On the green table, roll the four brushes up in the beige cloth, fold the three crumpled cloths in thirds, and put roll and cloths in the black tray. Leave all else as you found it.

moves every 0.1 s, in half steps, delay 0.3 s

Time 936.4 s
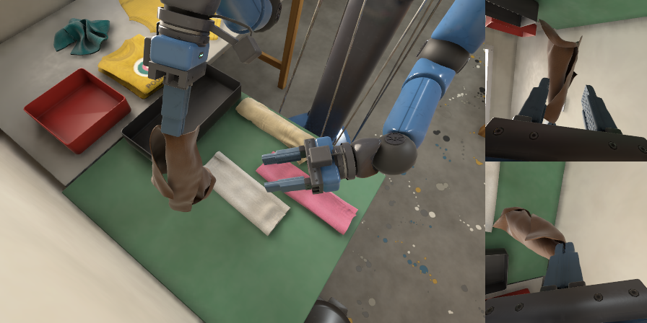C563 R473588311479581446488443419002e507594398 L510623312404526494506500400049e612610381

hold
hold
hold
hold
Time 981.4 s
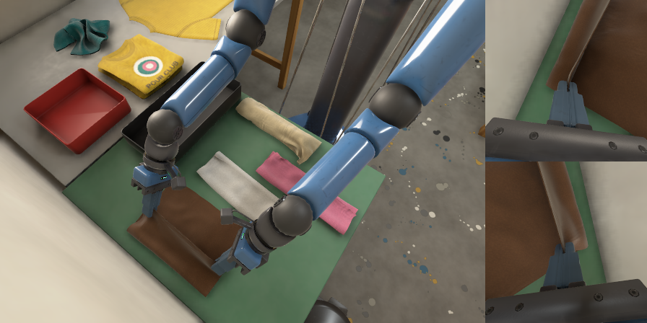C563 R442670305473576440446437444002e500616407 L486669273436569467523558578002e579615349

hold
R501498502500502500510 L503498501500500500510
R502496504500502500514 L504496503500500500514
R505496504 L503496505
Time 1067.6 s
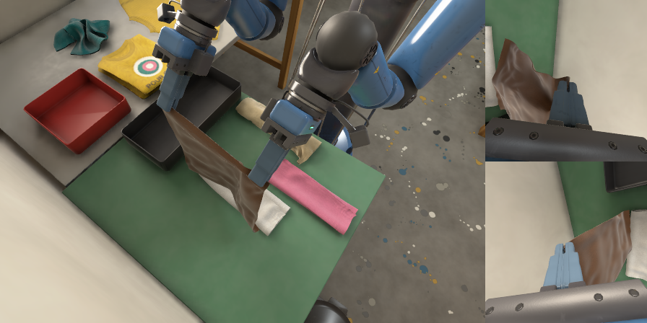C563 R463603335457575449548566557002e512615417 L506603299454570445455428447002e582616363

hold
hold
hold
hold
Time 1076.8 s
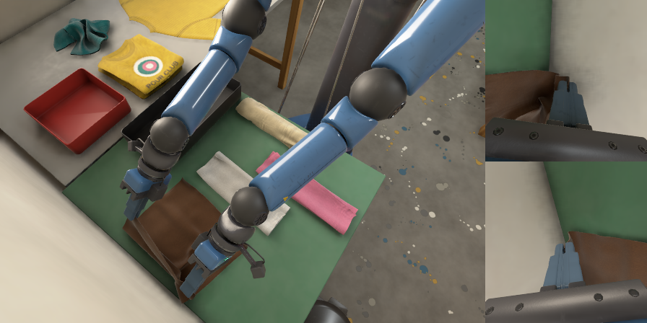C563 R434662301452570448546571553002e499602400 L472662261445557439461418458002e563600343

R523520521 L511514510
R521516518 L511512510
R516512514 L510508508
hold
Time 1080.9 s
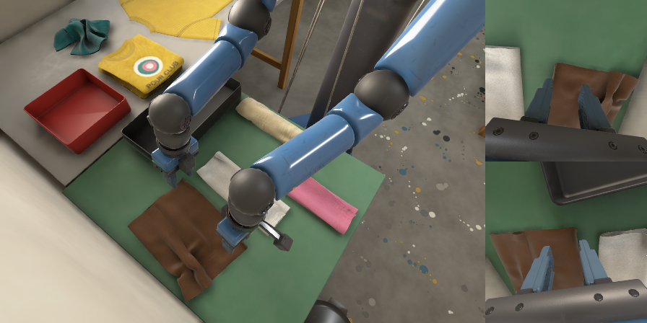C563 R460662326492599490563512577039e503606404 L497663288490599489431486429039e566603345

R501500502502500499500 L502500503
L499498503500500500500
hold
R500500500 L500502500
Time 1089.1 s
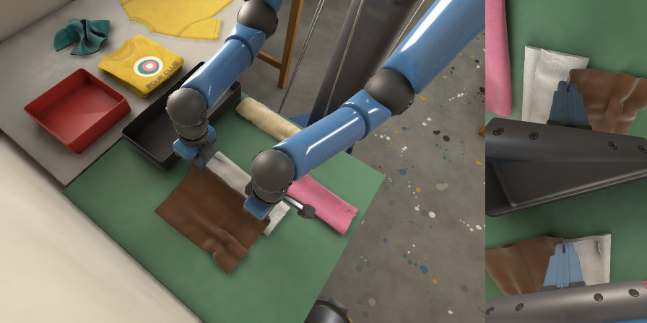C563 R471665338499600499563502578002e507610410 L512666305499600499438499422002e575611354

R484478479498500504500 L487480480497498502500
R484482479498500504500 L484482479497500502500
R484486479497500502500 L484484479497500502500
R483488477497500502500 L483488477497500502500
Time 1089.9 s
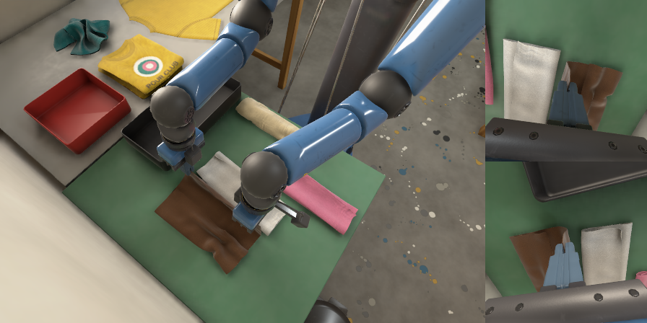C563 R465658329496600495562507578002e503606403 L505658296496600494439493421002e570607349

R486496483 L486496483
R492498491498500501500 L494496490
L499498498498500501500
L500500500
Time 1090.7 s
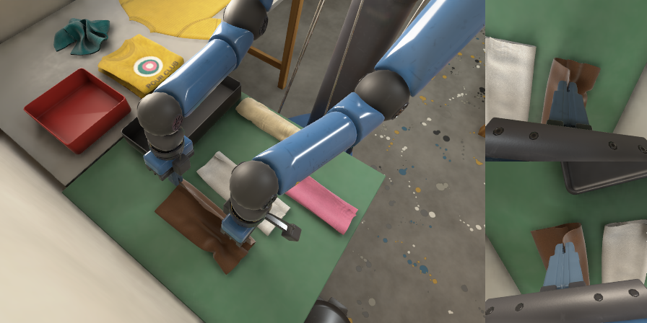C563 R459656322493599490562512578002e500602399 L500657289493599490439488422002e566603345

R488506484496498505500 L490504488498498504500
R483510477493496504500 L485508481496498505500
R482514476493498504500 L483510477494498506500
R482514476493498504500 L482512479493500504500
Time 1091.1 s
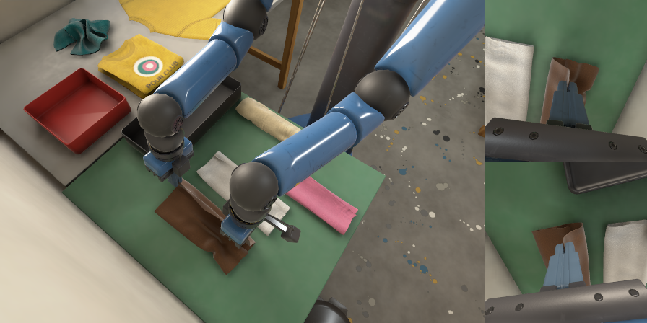C563 R458657321492599490562513578002e500601398 L499657288492599489439487422002e566603345

R482514476493498504500 L484514479493500504500
R484516479493500504500 L484516479493500504500
R485518481494500506500 L485518481493500504500
R486520483496500505500 L486520483494500506500
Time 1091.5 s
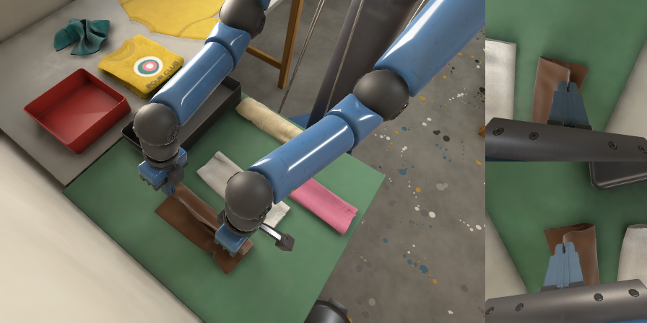C563 R454660315489598485559519578002e498598395 L495660283489598485440481422002e564601343

R489520483495500503500 L488520484496500505500
R490522485495500503500 L491522487495500503500
R491526489495500503500 L492524488495500503500
R493522493495500503500 L492522491
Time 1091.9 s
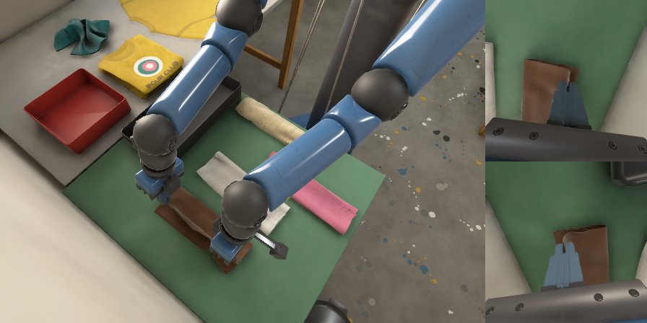C563 R451665311486597481559524577002e496594392 L492665279485597481441476423002e562598341

R497516495 L496516493497500502500
R498508497498500501500 L499510498
hold
hold
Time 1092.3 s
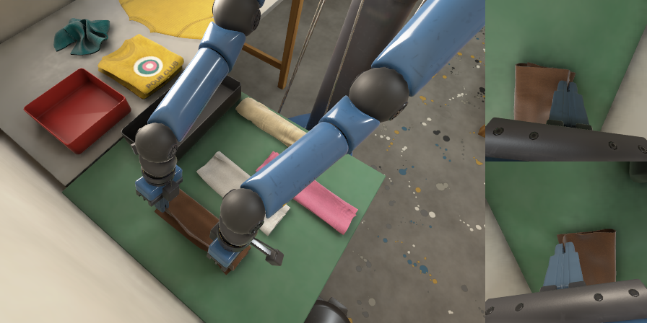C563 R449669309484596478558527577002e495592390 L491669277484596479441473423002e560596339

L500498500
R500500500500500500510 L500498500500500500510
R500500500500500500505 L500500500500498500505
R499498498498500501508 L500500500500498500508
L499498498498500501500
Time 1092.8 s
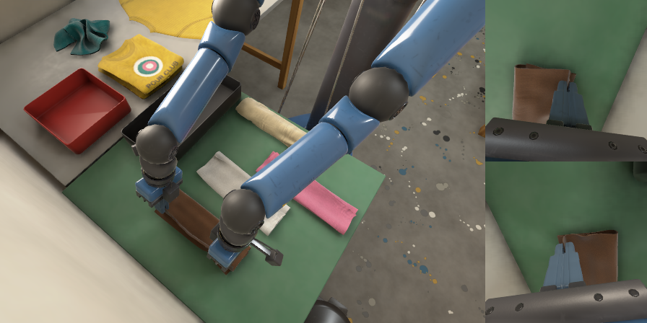C563 R449670309484596478558527577002e495592390 L491670276483596478441472424002e560596339

R500500500
R499500498498500501500 L499500498498500501509
R499500498498500501508 L499500498498500501506
R499500498498500501500 L499498498498500501500
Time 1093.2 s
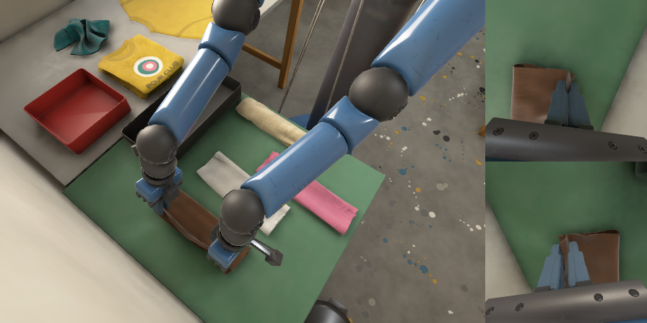C563 R449670308483596477558528576007e495592390 L490670276483596477442472424005e560596339

R498500497497500502500 L498498497497500502500
R497498495497500502500 L497500495497500502500
R494498494495500503500 L496500493497500502500
R491498489494500506500 L492498488494500506500
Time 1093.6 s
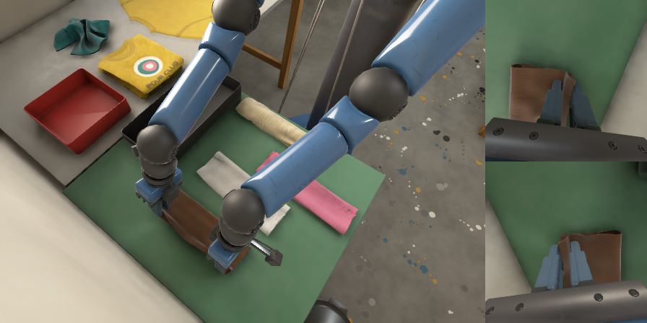C563 R449670308482595476558530576016e495592390 L490670276482595476442470424016e560597340

R489498486494500506503 L489496486493500507503
R489494483493500504500 L488494484492500505500
R489492483493502504500 L488492484493500504500
R494492490495502503500 L492492491498498504500
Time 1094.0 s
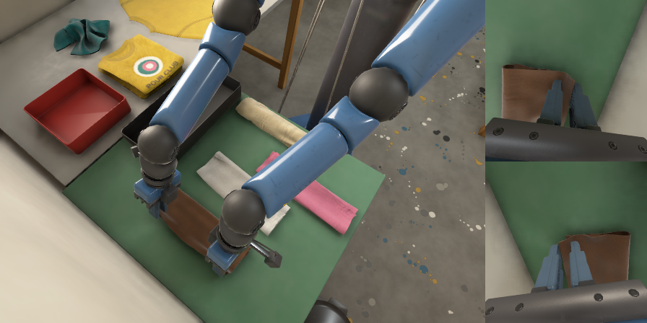C563 R447670305479594472556535575016e495592389 L488670273479594472444465425016e561597340

R499490498497504499505 L499490498499494503503
R502488503498510497500 L502486503504488502500
R505486504498516494504 L503486505507484503504
R508486505499520491500 L504486507508478505500
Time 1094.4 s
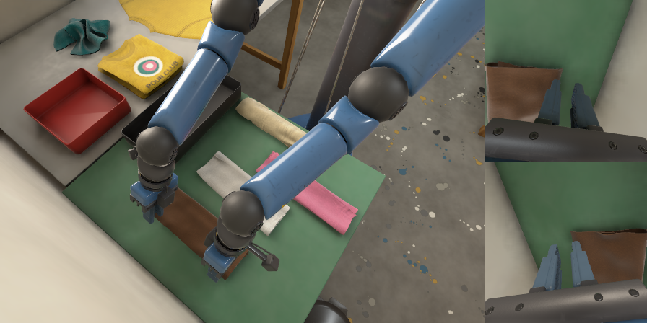C563 R445669303477592469557539573022e494591389 L486669271477592469445461426022e560596339

R508486505498524489504 L504486510509474506504
R509486506497528488500 L505486511512470507500
R509486506499530487505 L505486511513468506504
R510486505499532487500 L505486511513468506500
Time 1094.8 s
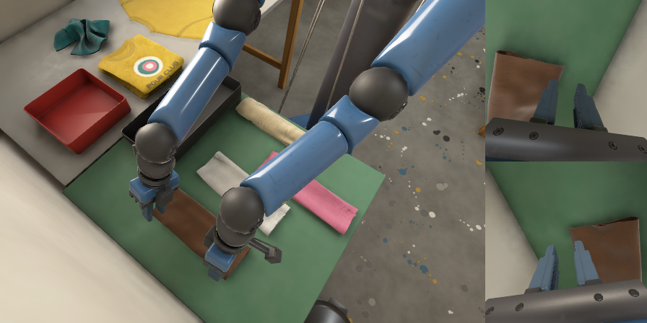C563 R446665304478593471570536562030e495592390 L487665272479593471460464416030e561597340

R510486505497532488503 L504486510512468507504
R510492508500530488500 L505492511510468505500
R509494506500530488500 L505494511509468504500
R508496505498528489500 L504496510509470504500
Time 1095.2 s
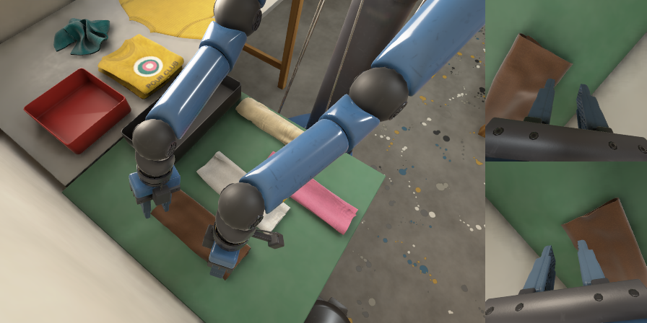C563 R448663305480595474584530545038e496593390 L488663274480595474481471406038e561597340

R509500506499528491504 L503500508509472504503
R507502507501528490500 L504502510509472504500
R509502506501530490500 L505502511511470502500
R509504506500532488500 L504502510511468502500
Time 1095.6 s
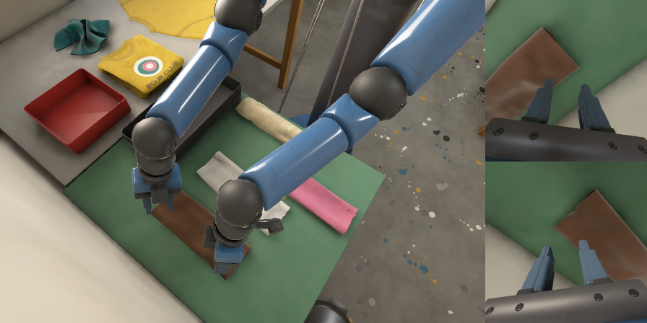C563 R450662306483596477594523525042e496593390 L489662277483596477505477403041e561597341

R509504506500534488503 L504504510509466504504
R507504507501534490500 L505506511511466502500
R509504506501534490500 L505506511511466502500
R510506505501534490500 L504506510511466502500
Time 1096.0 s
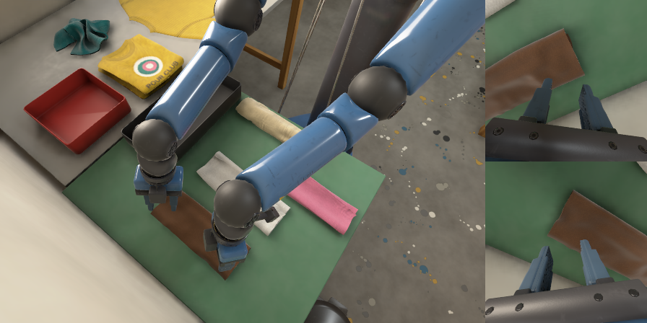C563 R452663308486597481599515501045e496592389 L490662279486597481529485405045e560596340

R510506505504534491503 L504506510510466501503
R510506508504532491500 L505506508507468500500
R509506506502530492500 L504506510507470500500
R508506505500528493500 L504506510507472500500
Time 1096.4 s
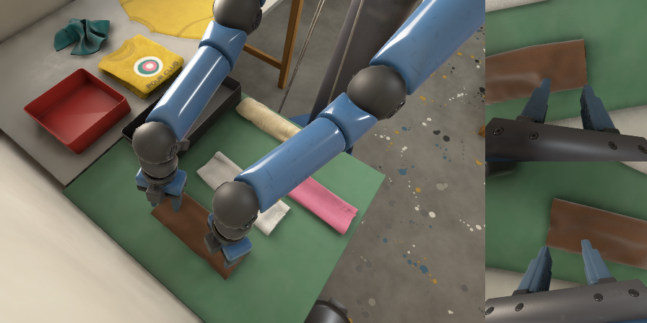C563 R454664309489598485597507475048e496590388 L491664281489598486553494415048e559595339

R508506505501526494500 L503506508507474500500
R506506506504522495500 L503506508507478500500
R505504504502520496500 L502504506504480500500
R504504502501516497500 L502504503503484501500
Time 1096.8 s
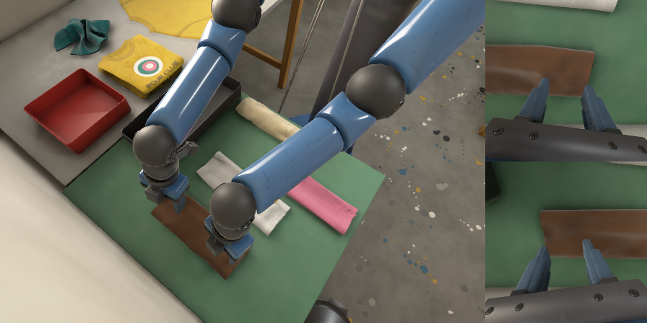C563 R456665310492599489589502454048e495588386 L491665283492599489571498429048e558594339

R505504504501510497500 L502502503503490501500
R503500501501506497500 L502502503502494499500
hold
hold
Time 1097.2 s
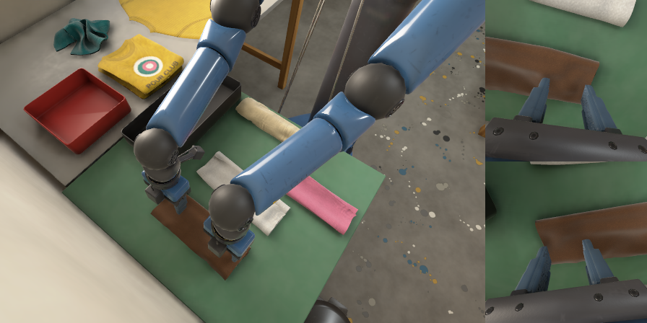C563 R457667311493599492581501442048e495587385 L492667284493599491580500440048e557593338

hold
R501504502 L500502500
R501516502e501518502 L500514500e500516500
R500526500e501530502 L500524500e501530502
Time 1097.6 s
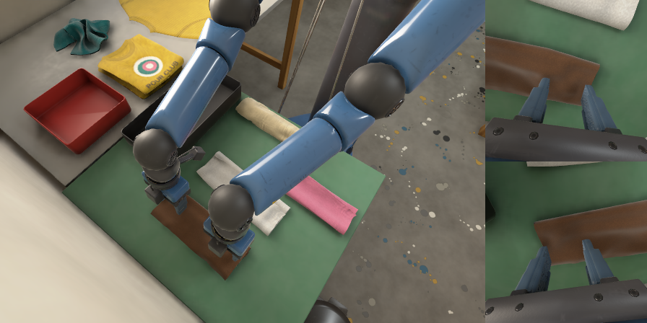C563 R457667311494599492580500441048e494586384 L492667284494599492581500441048e557593338

R500524500e501530502 L500526500e501530502
R499512498e500516500 Le500514500
Re500504500 L500502500
R501498502
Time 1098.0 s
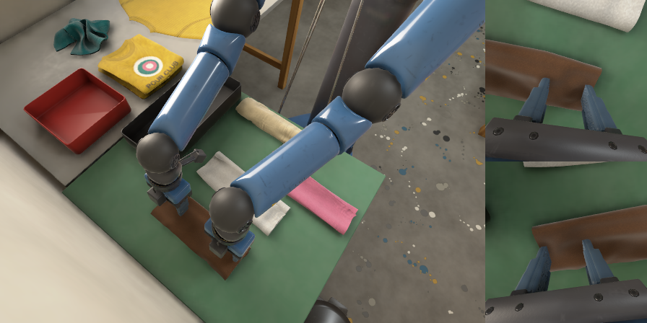C563 R457671311494599492580500441048e495591385 L492671284494599491581500441048e557597338

hold
hold
R499502498498500501500 L502502499
R497502499497500502500 L502504499498500501500
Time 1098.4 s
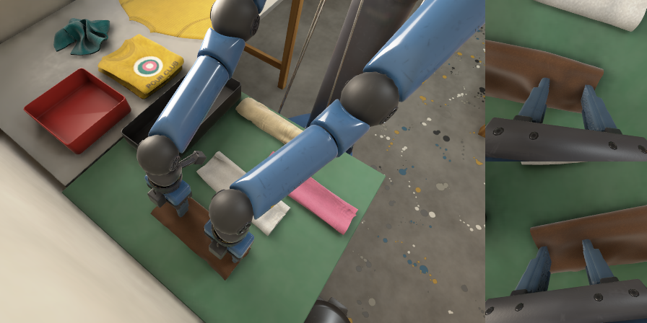C563 R457672311494599492581500441048e495591385 L492672284494599491581500441048e557598338

R498502501495500503500 L501504497
R498502501 L502504499498500501500
R500502500499500503500
hold
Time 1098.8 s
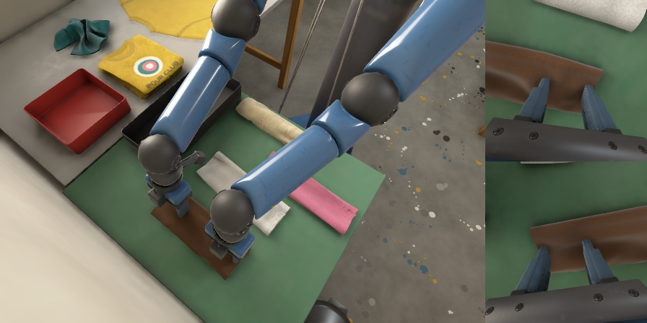C563 R457672311493599490581500441048e495593386 L492673284494599491581500441048e557598338

hold
hold
R500502500 L500500500
R500504500 L500504500
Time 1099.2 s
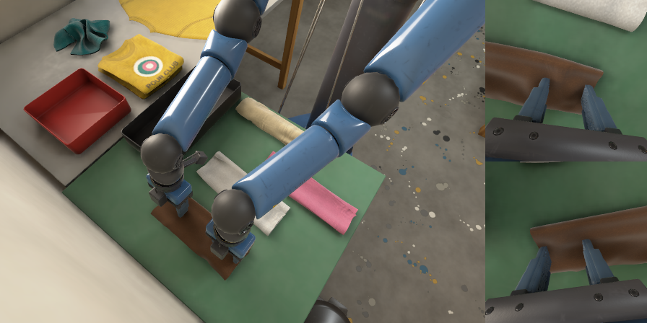C563 R456673311491599489581501441048e496594387 L492673284493599490581500441048e557599339

R500506500 L499506498
R500506500 L499506498
R500506500 L499506498
R500508500 L500508500
R499508498499500498497 L499508503498500501496
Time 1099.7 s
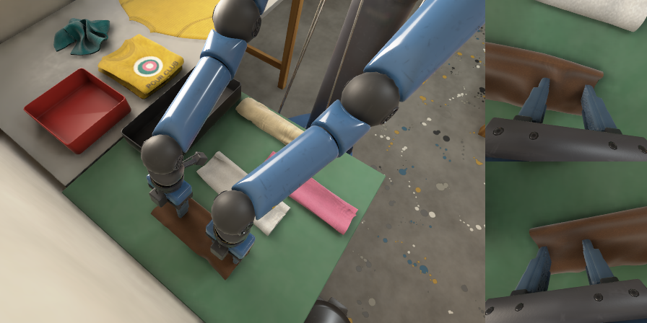C563 R456674311491599489581501441048e495593386 L492674284493599490581500441048e557598338

R501510497
R502508496500500500505 L497506502502502499495
R505508497500500500505 L495508503
R505508497499500498505 L495508503501500502495
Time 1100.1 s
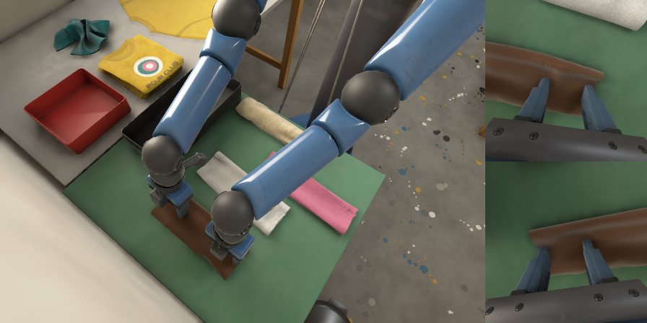C563 R456674311492599489580500441046e495591385 L492674284493599489581500441048e557598338

R506510498499498498505 L498508504
R506510498500498500505 L498510504501500502495
R506508498500500500505 L496510505
R504510500499500498505 L496510505502500499495
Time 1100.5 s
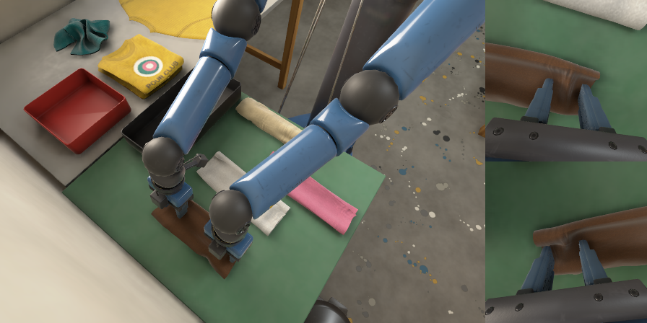C563 R457674310491599489581500441036e495591384 L491674284493599490581500441039e556597338

R504510500501500497505 L496510505
R504510500502500499505 L495510503501500502495
R503510498500500500505 L495510503501500502500
R503510498500500500505 L498510504500500500495
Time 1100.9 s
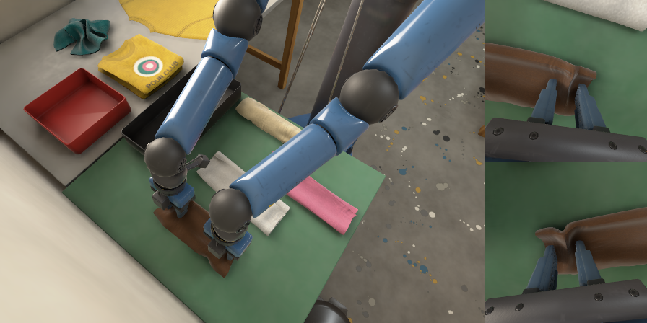C563 R458674309491599488581500441029e495592384 L490674284493599490581500441029e555597338

R504510500500500500505 L496508505
R504510500502500499505 L496508505502500499495
R504510500502500499505 L496510505
R504510500500500500505 L498510504500500500495
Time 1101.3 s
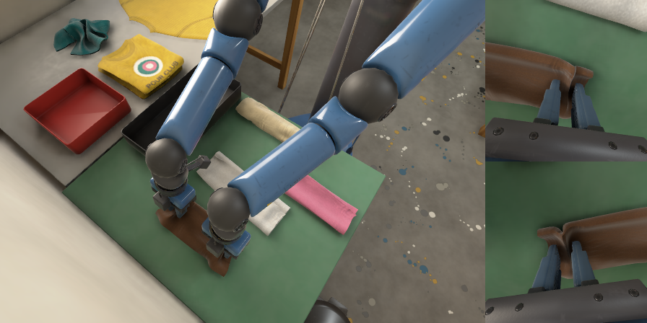C563 R458674309491599489581500441020e496591384 L490674285493599489581500441021e555596338

R504508500499500498505 L498510504
R504510500501500497505 L498510504503500501497
R504510500502500499505 L496510505
R504510500500500500505 L498510504500500500497
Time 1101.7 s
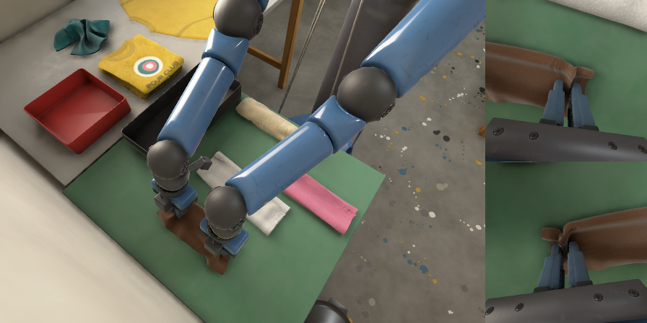C563 R459674308491599489581501441012e496591383 L489674286493599489581500441012e554596338

R503510501500500500505
hold
R503510501502500499505
L501512502502500499497
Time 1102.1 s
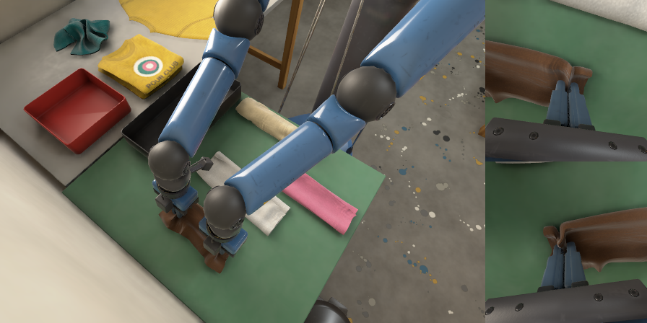C563 R460674308491599489581500441006e496590383 L488674286492599490581500441007e554595338

hold
hold
R501496502 L502498503500500500505
R502482503 L502484503
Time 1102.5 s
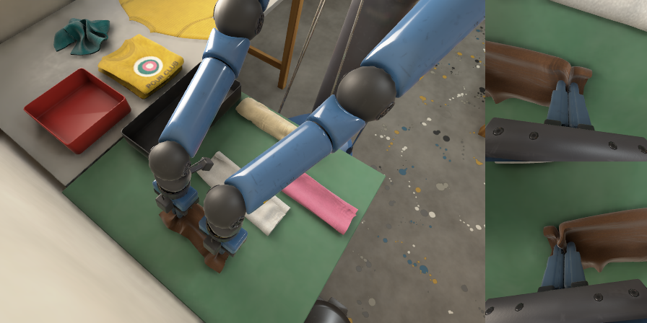C563 R460674308491599489581501441006e496590382 L488674286493599490581500441005e554595338

R503472505 L503474505
R505466508 L505466508502500499500
R510464515 L510464512
R511464517 L512464516
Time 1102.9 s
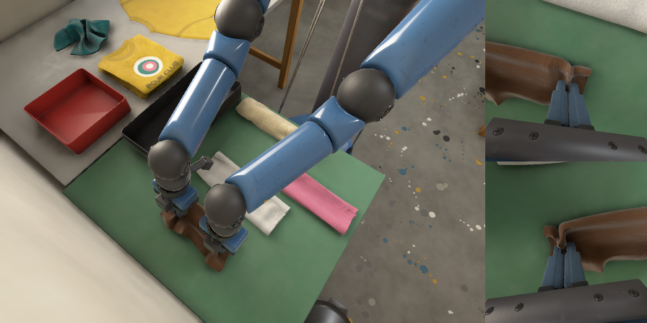C563 R460673308491599489581501441006e497593384 L488673286492599490581500441006e555598339

R514468517502500499500 L515468519502500499500
R514470517503500498500 L512470516503500498500
R510478515 L510478512
R506486510 L509486511
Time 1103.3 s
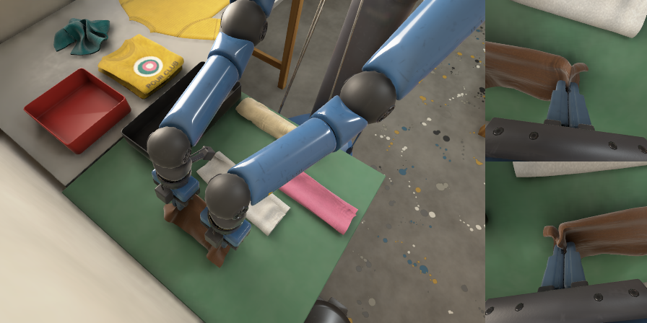C563 R462665311491599489581500441006e500599390 L490665289493599490581500441006e558602342

R504494507 L504494507
L501496502
R500498500 L500498500
hold
